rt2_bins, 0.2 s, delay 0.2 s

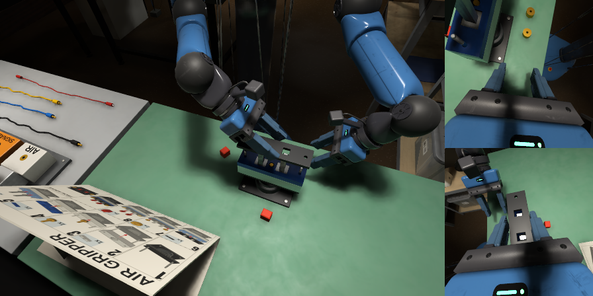R 598 55 1025, 24 72 -65, 95 -32 0, 45. L 543 171 921, -18 -55 -82, -96 27 3, 53. Base. Camera 913 6 1433, -59 -13 -80, -10 99 -8

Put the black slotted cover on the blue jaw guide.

0 128 128 125 128 127 128 157 128 128 128 128 128 128 110 128 128 128
